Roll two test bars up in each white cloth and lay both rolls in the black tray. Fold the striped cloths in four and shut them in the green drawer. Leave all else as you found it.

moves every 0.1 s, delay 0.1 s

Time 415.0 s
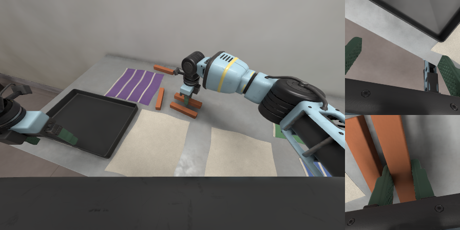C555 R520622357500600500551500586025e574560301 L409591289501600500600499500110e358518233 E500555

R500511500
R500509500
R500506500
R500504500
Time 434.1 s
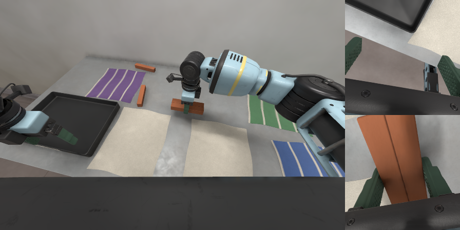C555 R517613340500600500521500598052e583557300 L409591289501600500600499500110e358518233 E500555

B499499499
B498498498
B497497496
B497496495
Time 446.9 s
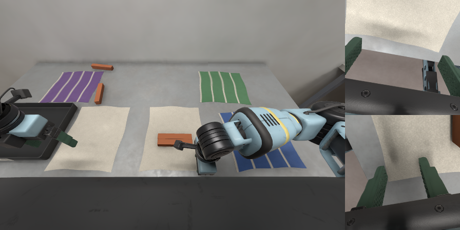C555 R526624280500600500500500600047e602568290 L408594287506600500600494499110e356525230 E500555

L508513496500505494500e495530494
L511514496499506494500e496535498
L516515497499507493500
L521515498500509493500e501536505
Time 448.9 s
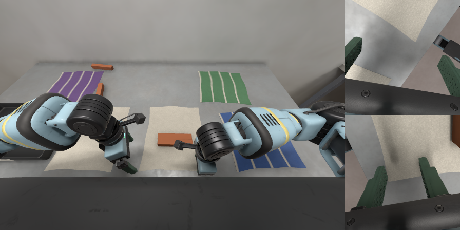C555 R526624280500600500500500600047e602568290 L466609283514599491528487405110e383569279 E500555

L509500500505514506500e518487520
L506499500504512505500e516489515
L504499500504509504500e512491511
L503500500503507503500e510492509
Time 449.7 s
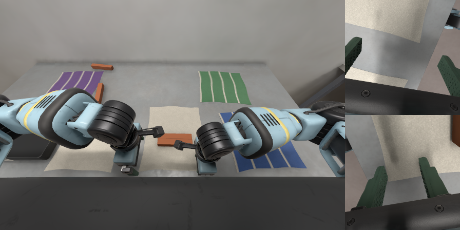C555 R526624280500600500500500600047e602568290 L471609283500600500500500400110e394562290 E500555

L501502500500500500496
L501504499500500501485
L502508499
L503511498500500500483
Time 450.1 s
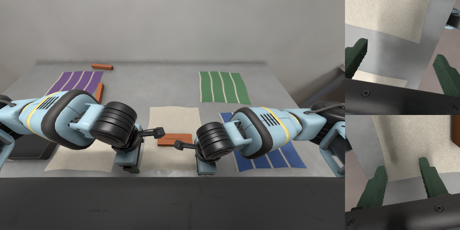C555 R526624280500600500500500600047e602568290 L471610283500600500500500400095e395562290 E500555

L503515498
L504517497500500500480
L505518497
L505517497500500500486
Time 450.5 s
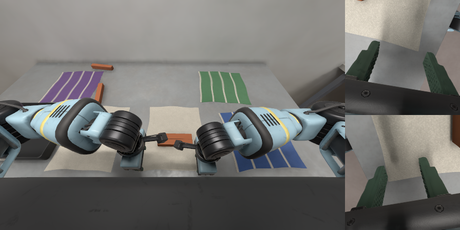C555 R526624280500600500500500600047e602568290 L473617282500600500500500400061e396566289 E500555

L504516497
L503513498500499500496
L502509499
L501505500
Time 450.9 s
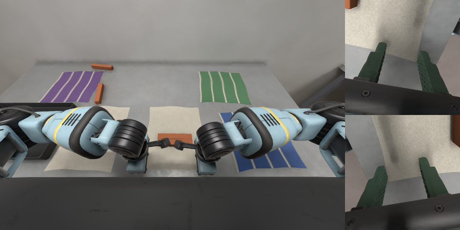C555 R526624280500600500500500600047e602568290 L475623280499600500501500400046e398570289 E500555

hold
L500501499
hold
L500500500
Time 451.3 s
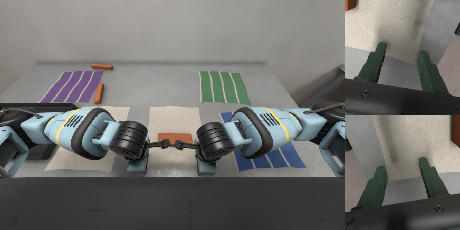C555 R526624280500600500500500600047e602568290 L475624280499600500501500400046e398571289 E500555

hold
R500502500 L500501501
R500504501 L500504501
R500506501 L500506501
R500507501 L500507502
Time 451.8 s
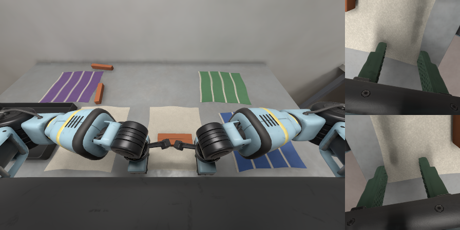C555 R525625280500600500500500600047e602568290 L475625281499600500500500400046e398572289 E500555

R500506501 L500507502
R500504501 L500505501
R500502501
hold
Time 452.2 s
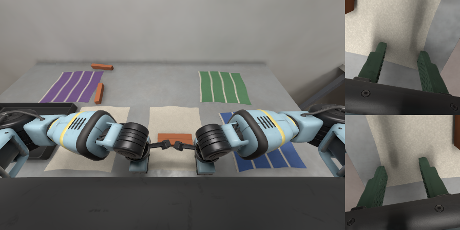C555 R525628280500600500500500600047e602569289 L475628281499600500500500400046e398573288 E500555

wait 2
R500501500 L500501500
R500503500 L500502500
R500503500 L500503500
R500504500 L500503500
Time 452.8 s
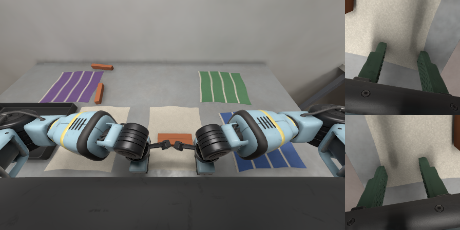C555 R525628281500600500500500600046e602569289 L475628281499600500500500400046e398573288 E500555

R500503500 L500503500
L500503501
L500504501
L500503500
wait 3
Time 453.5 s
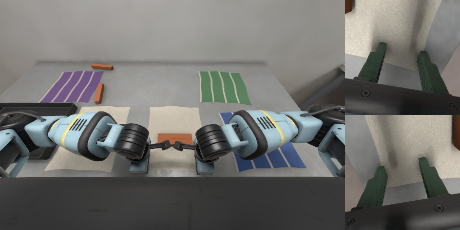C555 R525628281500600501500499600046e602570289 L475629281500600500500500400046e398573288 E500555

R500502500499500500491 L500502501500500500492
R500502501499500500490 L500502502
R500503502500500500490 L499502503500500500495
R500503503 L499503504
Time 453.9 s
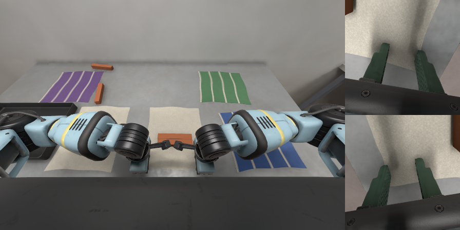C555 R525628281500600501500499600031e602569289 L475629282500600500500500400034e398573288 E500555

R501502503499500500497 L499503504500500500494
R501502504 L499502504
R500503503500500500493 L500502503500500500494
R500503503 L500503503
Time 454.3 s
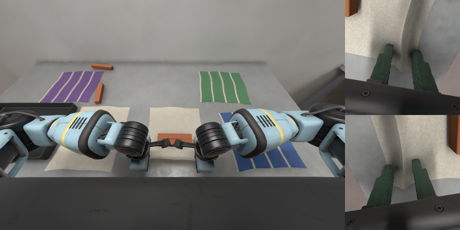C555 R525628282500600500500500600022e602569289 L475629283500600500500500400022e398573288 E500555

R500503503499500500495 L499503503500500500494
R500502503 L499502503
R501502503500500500494 L499502503500500501495
R501503503 L500503504
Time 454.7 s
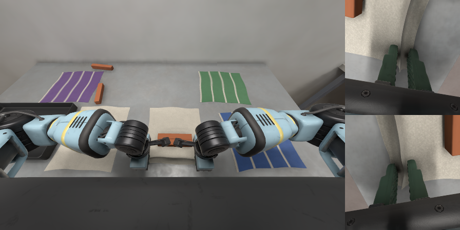C555 R525628283500600500500500600011e602569289 L475629284500600500500500400011e397573288 E500555

R501503503500500500497 L500503503500500500496
R500503503 L499503503
R500503503499500500495 L499502503
R500503504 L499503504
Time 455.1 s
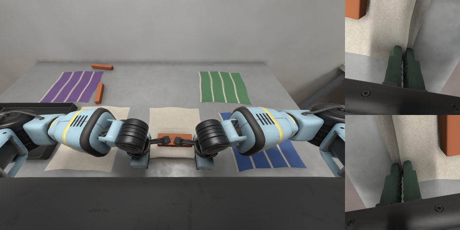C555 R525628285500600500500500600002e602569289 L475629285500600500500500400005e398573288 E500555

L500503503500500501495
hold
L500502501500500500500
hold
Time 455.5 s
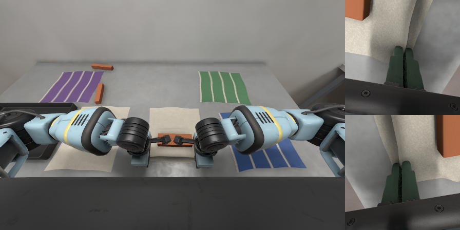C555 R525628285500600500500500600002e603569289 L475629286500600500500500400002e398572288 E500555

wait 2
R501501501 L499501500
R501499501 L499500500
R500496502 L500496501
R500493503 L500493502
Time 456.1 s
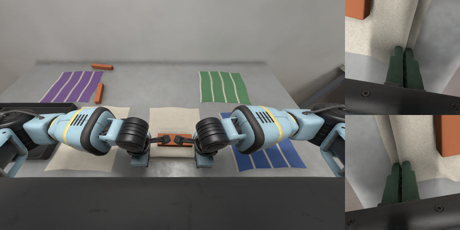C555 R525628285500600500500500600002e603568289 L475629286500600500500500400002e398572288 E500555

R500491504499500499500 L500490502499500500500
R500490504498500499500 L500489503497500500500
R500490505496500500500 L499490504495500500500
R500491506494501500500 L500491506494500500500
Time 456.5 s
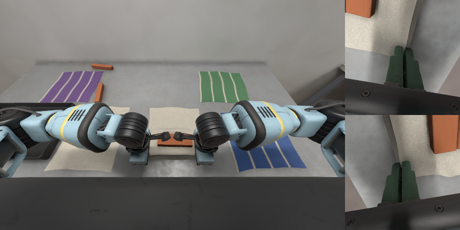C555 R525624287500600498500502600002e602566290 L475625287500600498500498400002e398570289 E500555

R500492508492501500500 L500492507493500500500
R500492508491500500500 L500492507491500500500
R500492508491500500500 L500493508490500500500
R500494508491500500500 L500494508490500500500
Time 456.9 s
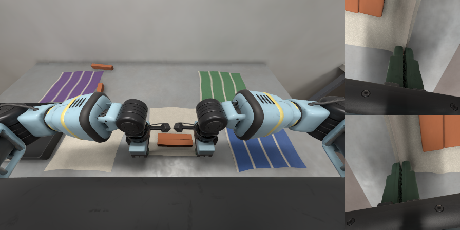C555 R525620290500599487500513599002e602564291 L475621290500599487500487401002e398568290 E500555

R500495509490500500500 L500494509490500500500
R500495509489500500500 L500495509490500500500
R500496509489500500500 L500496509489500500500
R500497509490500500500 L500497509489500500500
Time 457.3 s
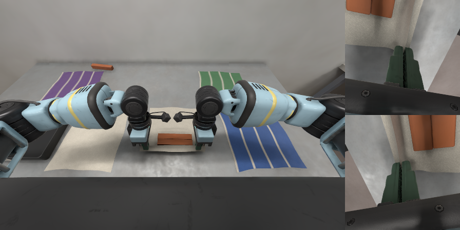C555 R526617294500596472500528596002e601564292 L475618294500596472500472404002e400567291 E500555

R500499509490500500500 L500498509489500500500
R500500509489500500500 L500500509490500500500
R500500509489500500500 L500501509490500500500
R500501509490500500500 L500501509490500500500
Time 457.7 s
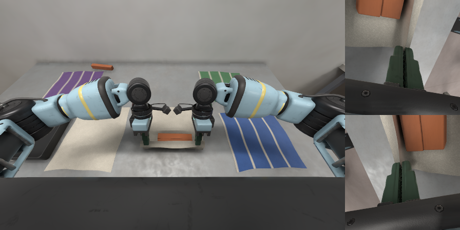C555 R526617298500590457500543590002e597565293 L475618298500590457500457410002e403568292 E500555

R500502509490500500500e488501504 L500501508489501501500e512499505
R500503508490500500500 L500502508489500500500e512495506
R500503507491500500500 L500503508491500500500e510495506
R500503506492500499500 L500504506493500500500e509497505
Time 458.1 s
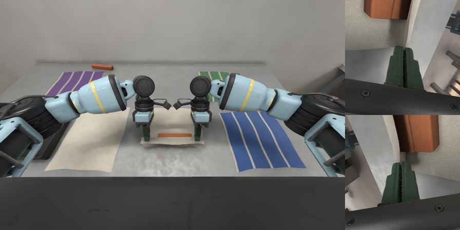C555 R525618302500582443500557582002e593566295 L475618302500582443500443418002e408568295 E500555

R500502505495500500500 L500502504495500500500
R500501503497500500500 L500501503497500500500
R500501501 L500501501
hold
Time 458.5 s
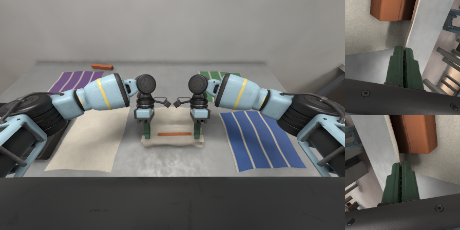C555 R526618304500577436500564577002e589567296 L475619304500577436500436423002e411567296 E500555

hold
R500500500500500500510 L500500500500500500510
R500500500500500500506 L500500500500500500506
hold
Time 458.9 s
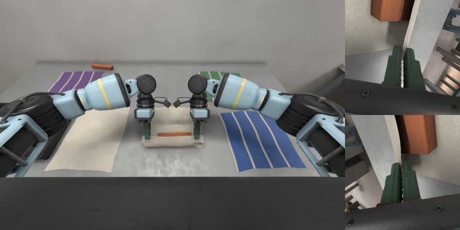C555 R526618304500577436500564577011e589567296 L475619304500577436500436423012e411567296 E500555

hold
L500500500500500500497
hold
L500500500500500500506
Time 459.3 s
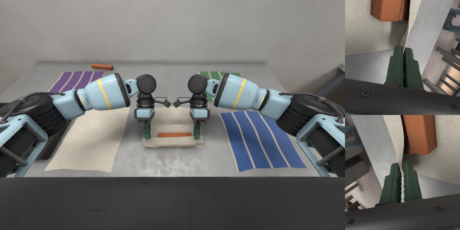C555 R526618304500577436500564577006e589567296 L475619304500577436500436423002e411567296 E500555

R500501501 L500500501
R500501503 L500501503
R500500505 L500501505
R500500506 L500501506e504494503
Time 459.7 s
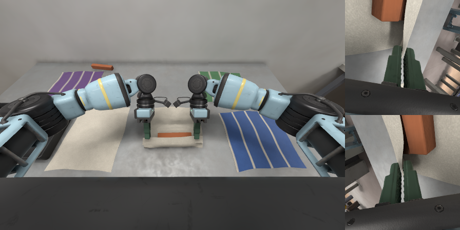C555 R526619304500577436500564577006e589567296 L475620304500577436500436423006e412567296 E500555

R500501507 L500500507499500500500e505491504
R500501507 L500500507e505492504
R500501507 L500501507e505495503
R500500507e496494504 L501501508
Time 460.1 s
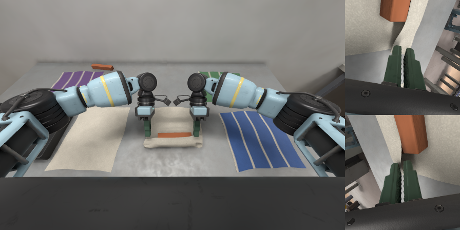C555 R526619307500577436500564577006e587567297 L475620307500576435500435424006e414565298 E500555

R500501507e496491504 L500501507
R500501508e495492504 L500501507
R500500508 L500500508
R500501507 L500501507
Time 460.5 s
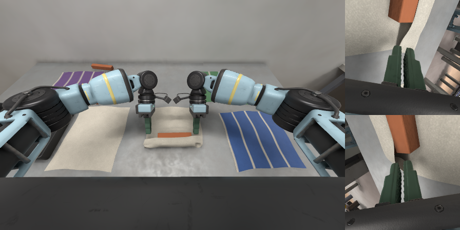C555 R526619310500577436500564577006e585564298 L475620311500576435500435424006e416564298 E500555

R500500507 L500500507
R500500507 L500500507
R500501507 L500500507
R500501507 L500500507
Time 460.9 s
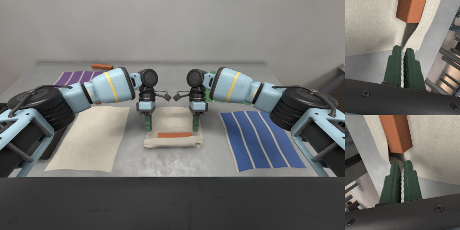C555 R526619313500577436500564577006e583564299 L475620314500576435500435424006e418564299 E500555

R500500506 L500501506
R500500505 L500501504
L500500502
hold
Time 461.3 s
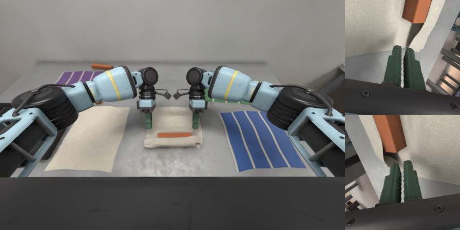C555 R526620316500577436500564577006e581564299 L475621316500576435500435424006e420564300 E500555

hold
R500500500
hold
R500499499501500500500 L500499500502500500500
R500497498503500500503 L500498498503500500503
R499494496506500500503 L500495496506500500503
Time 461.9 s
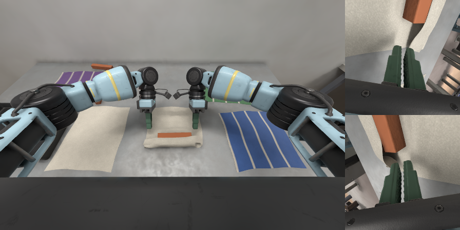C555 R526619316500577437500563577006e581564299 L475620316500577437500437423007e420563299 E500555

R499493494508500500492 L501493494509500500493
R499492491511500500500 L503492492512500500500
R497493489514500501500 L505494489514500500500
R495495489515500501500e518489497 L507495488515500499500e484489497
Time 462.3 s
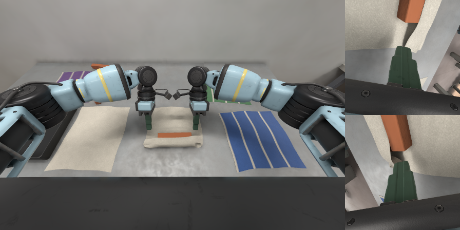C555 R525616313500586449500551586000e587561298 L476617313500586449500449414000e413561299 E500555

R494497488514500500500 L510498488515500499500
R494499488514500500500 L512500487515500500500
R493501488515500500500 L512501487515500500500
R493501488515500500500 L513501488515500500500
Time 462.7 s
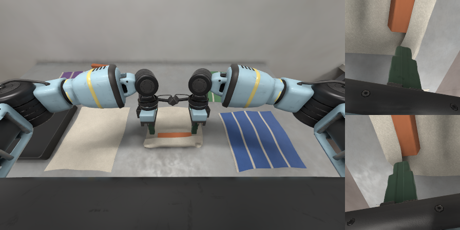C555 R522615308500595470500530595000e594557297 L480616308500595470500470405000e408557298 E500555

R492500487515500500500 L513501488515500500500
R493501489514500500500 L512501488514500500500
R494502490512500500500 L511501489512500500500
R496504492509500500500 L508503492509500500500
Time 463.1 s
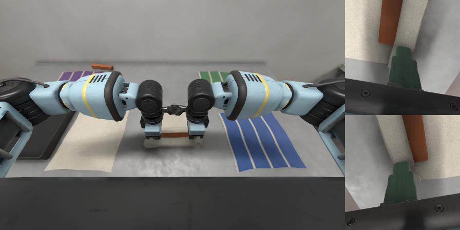C555 R519616303500600491500509600000e595556296 L486617302500600492500492400000e409556298 E500555

R497505495506500500500 L505506495506500500500
R498507497503500500500 L503507497504500500500
R499508499 L501507499
R500506500 L500506500
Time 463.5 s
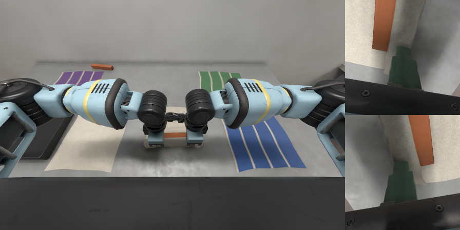C555 R518618301500600499500501600000e595556296 L488619300500600501500501400000e411557299 E500555

R500504500 L500504500
L500502500
hold
hold
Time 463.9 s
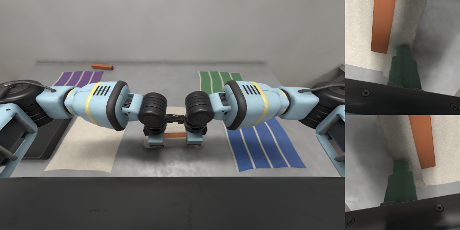C555 R518620301500600499500501600000e595558296 L488621300500600500500500400000e411558298 E500555

hold
R500501500501500500500
L500501500
hold
R500501500 L500501500
L500501500
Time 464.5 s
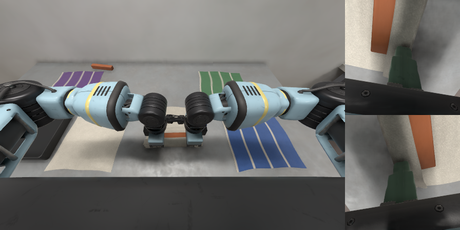C555 R518620301500600500500500600000e595558296 L488621300500600500500500400000e411558298 E500555

R500501500
R500501500 L500501500
hold
R500501502 L500501502
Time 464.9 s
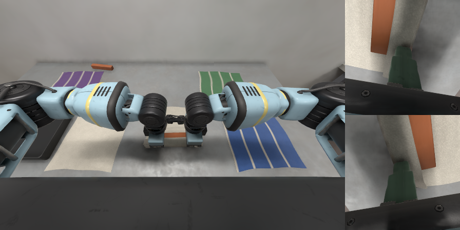C555 R518620301500600500500500600000e595558296 L488621300500600500500500400000e411558298 E500555

R500501505 L500501505
R500501507 L500501507
R500501507 L501501507
R500501507 L501501507
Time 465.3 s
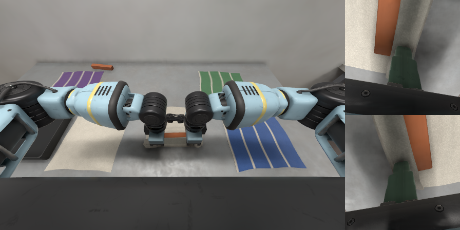C555 R518621302500600500500500600000e595558296 L488622302500600500500500400000e411558298 E500555

R500501507 L500501507
R500501507 L499500507
R500501507 L500500507
R500501507 L500501507
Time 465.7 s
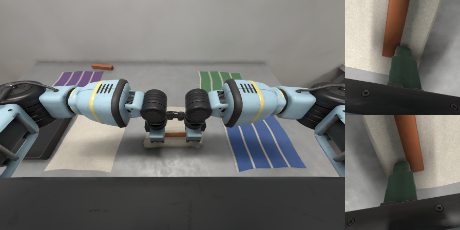C555 R518621305500600500500500600000e594558296 L488622305500600500500500400000e411558298 E500555

R500501507 L500501507
R500501508 L500501507
R500501508 L500501507
R500500507 L500501507
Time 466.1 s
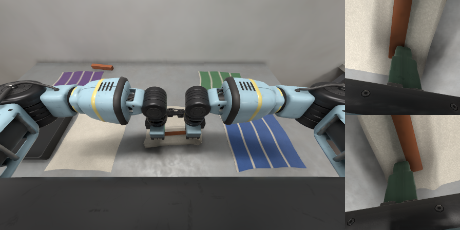C555 R518621309500600500500500600000e594558297 L488622308500600500500500400000e412558299 E500555

R500500507 L500501508
R500501508 L500501508
R500501508 L500500508
R500501507 L500500507
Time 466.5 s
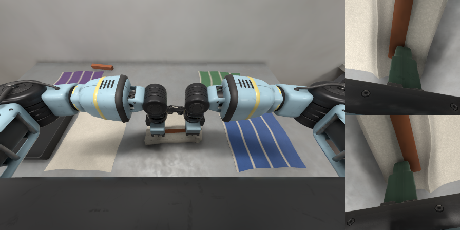C555 R518621312500600500500500600000e593558297 L488622311500600500500500400000e412558299 E500555

R500501507 L500501507
R500500507 L500501507
R500501507 L500501507
R500501508 L500501507
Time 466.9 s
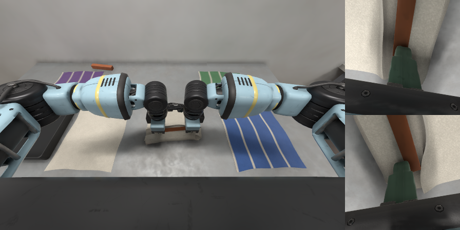C555 R518621315500600500500500600000e593558297 L488622314500600500500500400000e413558299 E500555

R500501507 L500501507
R500501507 L500500508
R500501507 L500501508
R500501505 L501501505
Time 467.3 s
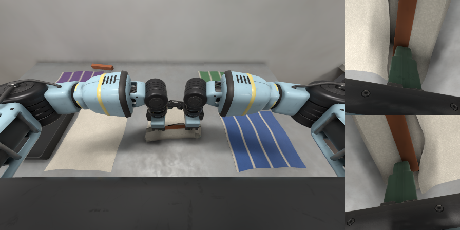C555 R518621318500600500500500600000e592558297 L488622317500600500500500400000e413558299 E500555

hold
hold
hold
R500499501 L500498500
R500497500 L499496500
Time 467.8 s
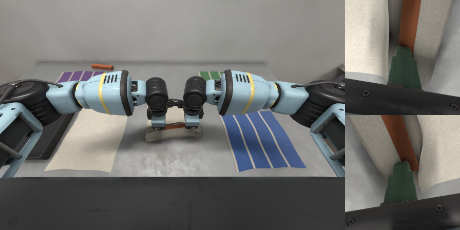C555 R518621319500600500500500600000e592558297 L488623318500600500500500400000e414558299 E500555

R501493499 L498493499
R503491498500500500510 L497491497500500500510
R506490496500500500508 L493489493500500500508
R510491493500500500514 L488490490500500500511
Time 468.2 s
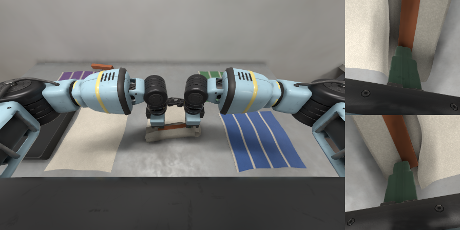C555 R519619318500600500500500600000e593556297 L487620318500600501500501400004e413557299 E500555

R515492490 L484492486
R517494487500500500510 L482494482499500500510
R519495487 L480495481
R519495487499500500506 L480495482500500500506
